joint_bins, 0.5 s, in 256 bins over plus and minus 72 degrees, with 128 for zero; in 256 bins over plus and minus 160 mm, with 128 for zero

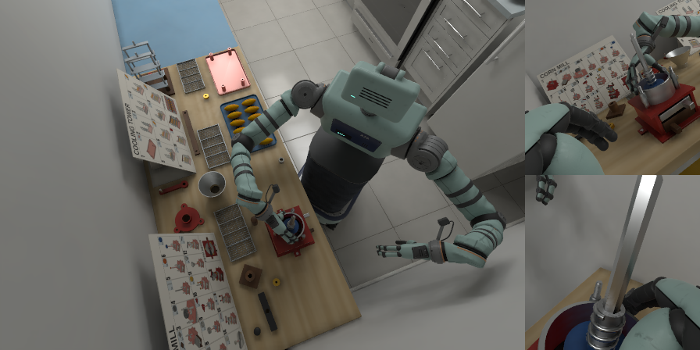R joints 71 40 -30 90 120 -86 31, 546 -25 114, -37 39 -84, 59 80 11, 81, tips 13 -17 100, 17 89 104, 3 86 106. L joints 25 72 21 120 135 -89 30, 438 271 182, -5 -42 -91, -75 62 -24, 63, tips 12 -2 105, 18 -77 106, 3 -77 105. Torso joints 148. Base. Camera 743 21 1047, -31 -24 -92, -55 83 -3

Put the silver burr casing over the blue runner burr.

132 130 128 127 132 126 131 255 128 120 124 129 137 125 127 136 126 128 128 128 128 128 128 128 200 128 128 128 128 128 128 128 128 128 128 128 128 128
